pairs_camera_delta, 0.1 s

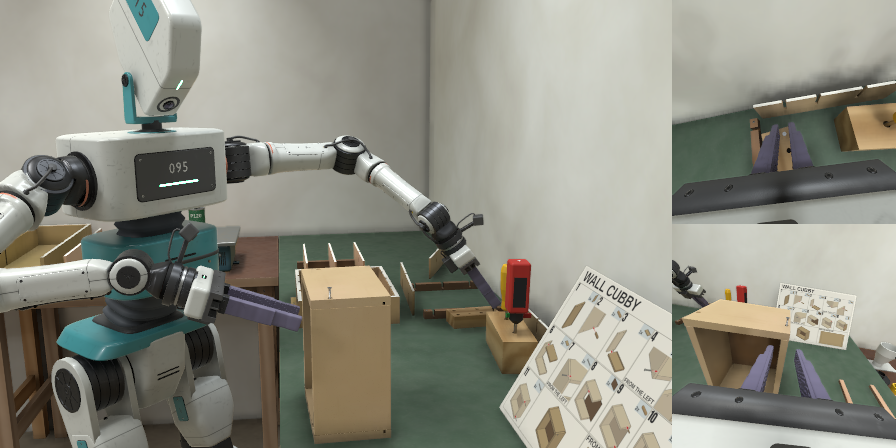R -71 149 1073, 94 29 18, 13 19 -97, 40. L 388 189 1653, 59 79 17, 3 20 -98, 17. Base. Camera 577, -2 -98 -20

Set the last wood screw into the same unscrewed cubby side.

R: position x=+0 y=+0 z=+0 rotation rx=+0.1 ry=+0.0 rz=+0.0 | L: position x=+1 y=+7 z=+2 rotation rx=+0.0 ry=+0.0 rz=-0.1 | base forward=+0 left=+0 turn_left=+0.0
